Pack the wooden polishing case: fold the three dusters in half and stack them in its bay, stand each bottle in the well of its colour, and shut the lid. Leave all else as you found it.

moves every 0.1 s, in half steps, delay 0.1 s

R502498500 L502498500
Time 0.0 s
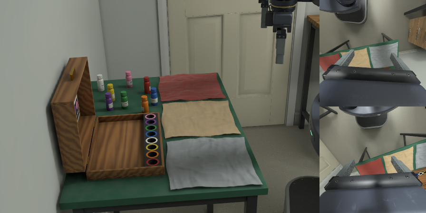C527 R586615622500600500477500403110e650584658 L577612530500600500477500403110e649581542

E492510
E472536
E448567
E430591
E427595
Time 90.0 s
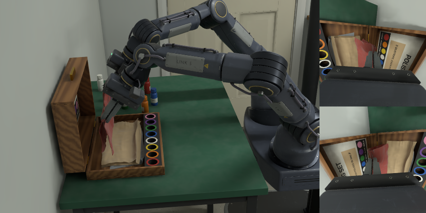C527 R446648560440580497580560504003e538603617 L449649514440580497421440495003e557606485

R472516501 L472514501
R480516499500500502500 L480514501498500502500
R486514499 L486514501
R492510500 L490512502
R494508502 L494508500
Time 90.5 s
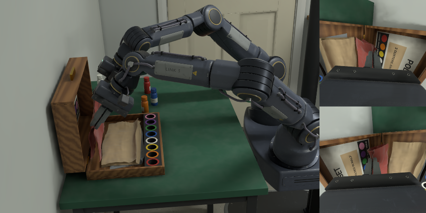C527 R439653560439579497579561504003e534608614 L441653513439579496421439496003e550610487

R498506502 L498504500
hold
hold
hold
hold
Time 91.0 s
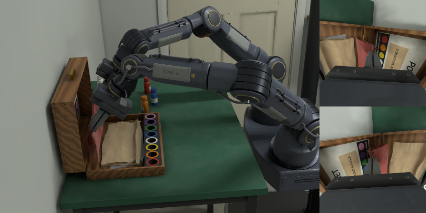C527 R438654560439579497579561504003e533609614 L440655513439579496421438496003e549611487

R508500502 L508500502
R512504503 L512504503
R518508503 L516508503500500500500
R520512503500500498500 L520510503500500498500
R522512503 L520510503
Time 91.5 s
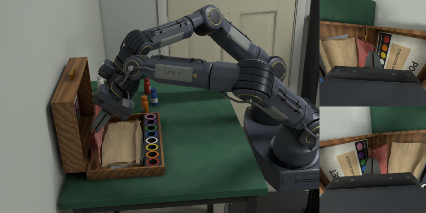C527 R440655560439579496579561504003e534607615 L442656513439579496421439496003e551610486

R522512503 L520512503
R520512503 L520514501
R520512503 L520512501
R520514501 L520512503500500498500
R520512501500498498500 L520514503
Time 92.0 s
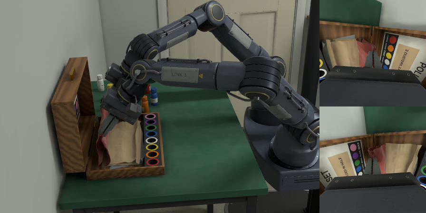C527 R445659561440580497580560504003e536604617 L447660513439579496421439496003e555608485

R520512503 L520512503
R520514503 L518510503
R516512503 L516510503e504502492
R514508503 L512510501
hold
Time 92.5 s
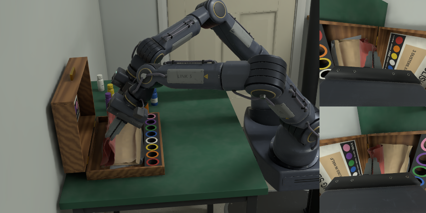C527 R450663561441580496580559505003e538602619 L452664514440580496420440496003e558607483

L504500502
hold
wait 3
R502500502
R506504502 L506500502
R512508503 L512506503
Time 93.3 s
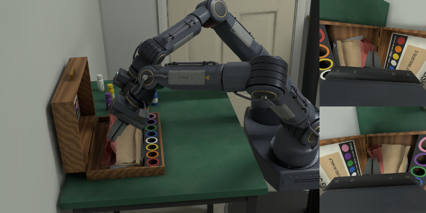C527 R451664561441581496580559505003e538602619 L452665514440580496420440496003e558607483

R516510501500500502500 L516510501500500502500
R518512501 L518512501
R520516503500500502500 L520514503
R520516503 L520514503500500502500
R520514503500500502500 L520512503
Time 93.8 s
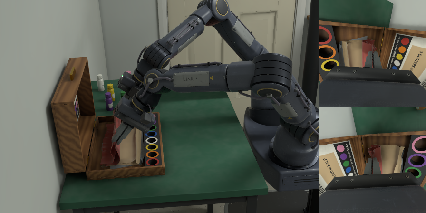C527 R454668561440580496580560505003e540600620 L456668514440580496421439496003e561605482

R520514503 L522512503
R522514503 L520514503
R522512503500500502500 L520514501500500502500
R522512503 L522512503
R520514503 L522510503500500502500
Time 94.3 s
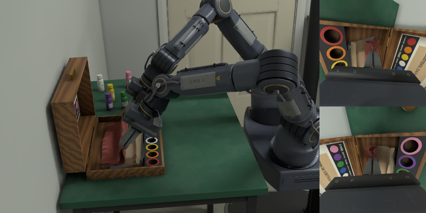C527 R460672561439579496579561505003e543598620 L461672514438579496421438495003e564603482

R520514503498500502500 L520512503
R520512501 L520512501500500502500
R520510501500500502500 L518508503
R514508503 L514506503
R508504502 L508502502
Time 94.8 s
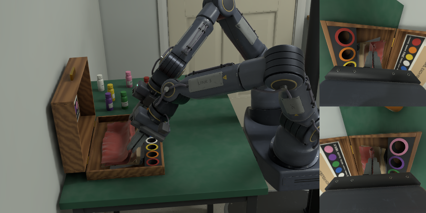C527 R465676561438578496578562505003e545596620 L467676515437578496422437496003e568601483

R504500502
hold
hold
R498496502500500502510 L498496500500500502510
R496494502500500502515 L496494500500500502515
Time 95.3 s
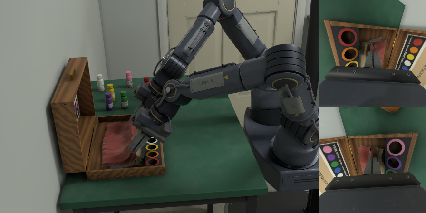C527 R466676562438578496578562505003e546596620 L467676515437578496422437495003e568601483

R496492500 L496492500
R496494500 L496492502
R498496502
R500498502
hold
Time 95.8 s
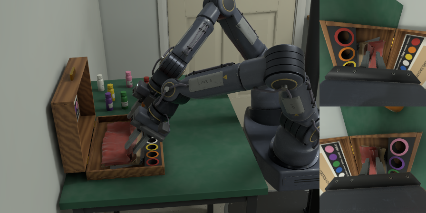C527 R464675562437578496578563505018e545596620 L466675515437577496423437495018e568601483

hold
R506496502 L506496502
R512492503 L512492503
R518488503 L516488503
R520486501 L518486503
R518484501e506496510 L520484503
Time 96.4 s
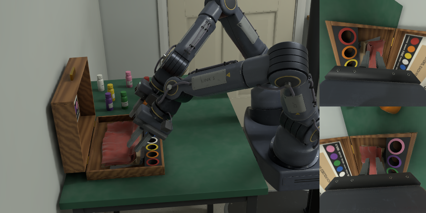C527 R467674562437578496578563505018e547595620 L468674515437577496423437495018e570600483

R518484503 L520482501
R522482505 L522482501
R526480501500500498503 L524480503500500498503
R528474501500500494500 L530474503500500494500
R532470504500500490505 L534470504500500490505
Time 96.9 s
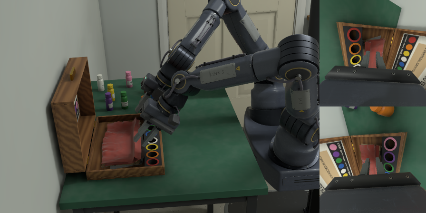C527 R472669562438578496578562505018e550593623 L474669515438578497422438495018e576596485

R536466504501500488500 L536468504501500488500
R534468504501500488506 L536468504501500488500
R528474503501500488500 L532472502501500488500
R524480503500500490500 L524478503500500490500
R514488501 L512488503
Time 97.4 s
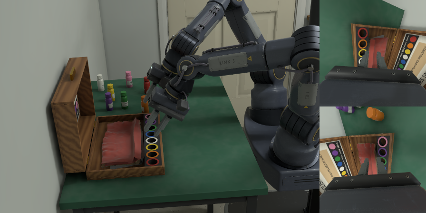C527 R481661563447585497585553505024e554591627 L483661515446584497416446495023e584592488

hold
hold
hold
hold
R506494508494504494500 L508496496502498500504
R511488517489508487503 L512494493504496500510
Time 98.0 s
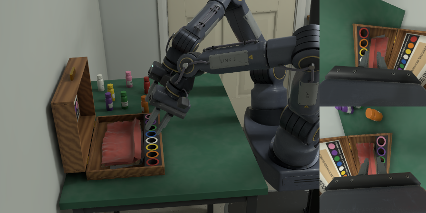C527 R482660563449586496586552505024e554590628 L484660516448585497415447495023e585592488

R515484527483510483500 L517490489508492500500
R517484531479512481505 L521490485512490501509
R516484535477512479500 L523490483512488501500
R516484537477514479500 L525492481512488501506
R514484539477514479500 L525492481514488499500
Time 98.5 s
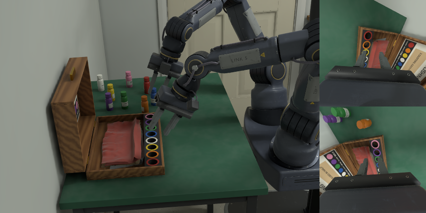C527 R485656570463592485593535487029e556589637 L489658511447585500416448482044e592589492

R514486541477514481505 L527492479514486499507
R510488547479516481500 L527494479514484499500
R507488552479518481503 L531496477516484497509
R505490558479520483500 L533496478518482497500
R505492564481522485503 L535496476520480497509
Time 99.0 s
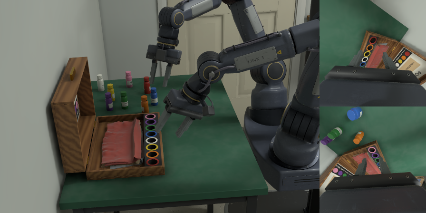C527 R488653583476592470594513467037e562589648 L496657505449586506419454463061e601585500

R503494572483524487500 L539496474522478497500
R498496574484524489500 L539498472522476497508e518490545
R494500576488524493500 L539500474522476495500
R490504580492526498504 L537502476522478495507
R486506579496524500500 L537504478522478493500
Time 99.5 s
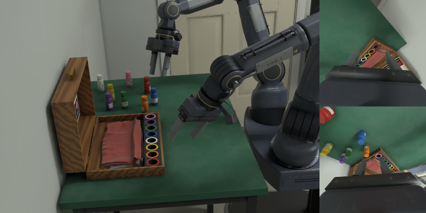C527 R487652602477590462584499446044e570588656 L506657498449585512429467438084e607582512

R482508577498524502500 L537508478520478493506
R480512577500522502500 L535510480520478493500
R478514575500522502503 L535510482520478491508
R476516575500522502500 L535510482520478491500
R476518573500520504503 L533510482520480493511
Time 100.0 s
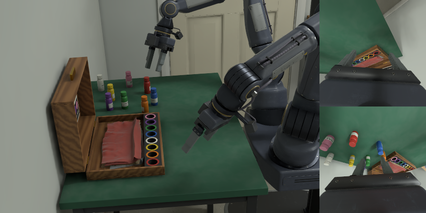C527 R481656624468588466570498429047e575588659 L515659492452586519442486420099e608582516

R475526567500518504500 L529510483518482493500
R475534555500516502500 L525508487516486493500
R480538531 L514504493
R488540507 L506500496502498498500
R494534496
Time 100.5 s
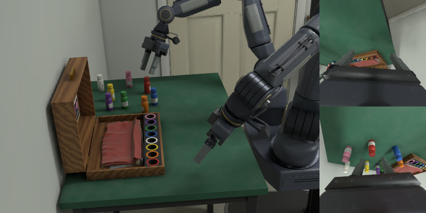C527 R475664637462588470561499421050e572590661 L521661489454585525452500412110e608582516

R498526494
R502514496
R502504498
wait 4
R502498498 L502500500
hold
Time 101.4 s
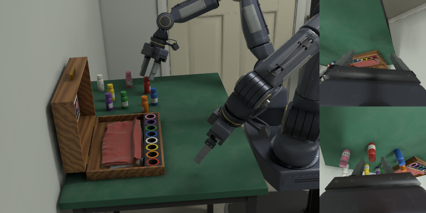C527 R474670636462588470561499421050e569591661 L521661489454585525452500412110e607582516

hold
hold
R502506500
R500512500500502500496
R500520500
R500522498502500502494
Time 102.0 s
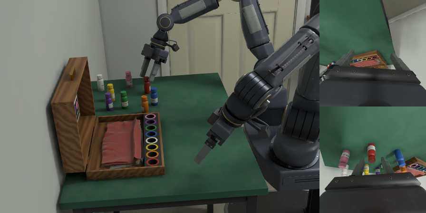C527 R474671636462588471561499420050e569591662 L521662489454585525452500412110e607582516

R500524500
R500524500500500500500
R502520500
R502514500
R502508500
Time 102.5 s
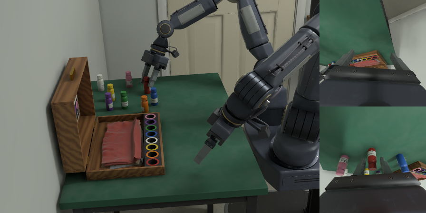C527 R474677636462588471560500420044e566592662 L521662489454585525452500412110e607582516

hold
hold
hold
R500498500500500500496
hold
hold
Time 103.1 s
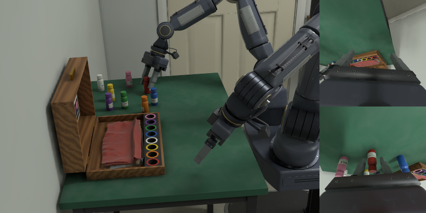C527 R474679636462588471560500420044e566592662 L521662489454585525452500412110e607582516

hold
hold
R502498500500500500496
hold
R502498500500500500496
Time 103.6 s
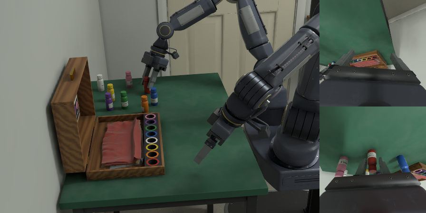C527 R474679636462588471560500420036e566592662 L521662489454585525452500412110e607582516

hold
R502498500500500502496
hold
R502500500500500500496
hold
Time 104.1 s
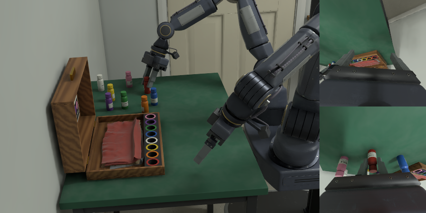C527 R474678636462588471560500420026e566592662 L521662489454585525452500412110e607582516

R502500500500500500496
hold
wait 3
R502482500
R502464500
R500444498
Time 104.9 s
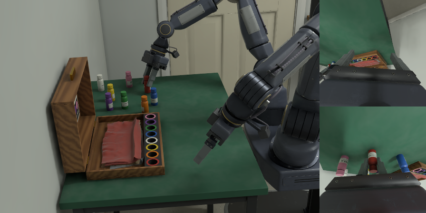C527 R474676636462588471560500420025e566592662 L521662489454585525452500412110e607582516

R500432496
R503426482500496500500
R506430464500494500500
R507444440500492500500 L502500498
R510464422500488500500
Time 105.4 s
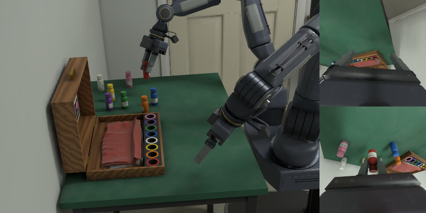C527 R474659630463588470563500422025e571589660 L521662489454585524452500412110e607582516

R510482414500486500500
R510492408498484500500
R510498410498484500500
R512496408500484500500
R512496408500484500500
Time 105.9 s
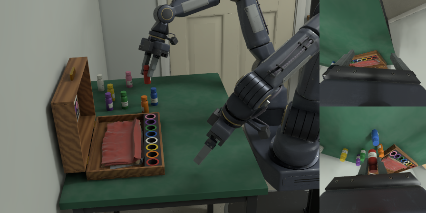C527 R477655606468588465573500432025e568589656 L521662489454585524452500412110e607582516

R510498408500486502500
R508498410498486502500
R508498410500486500500
R508498410500488500500
R508500408500490500500
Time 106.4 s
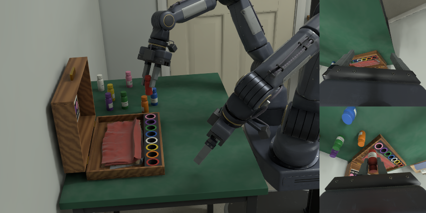C527 R479655581473588461582500442025e559590649 L521662489454585524452500412110e607582516

R506500410498490500500
R506502410498490500500
R506502412500490502500
R506502412500490502500
R506502412498492500500
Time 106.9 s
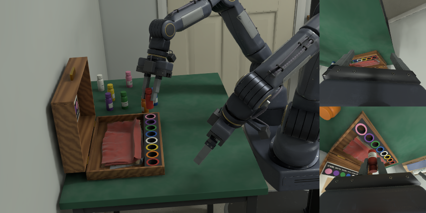C527 R480656556476588459587500450025e550593637 L521662489454585524452500412110e607582516

R508504410498492500500
R508506412500490502500 L502498502
R506506412500490502500
R504506410500492500500
R506508410498492500500
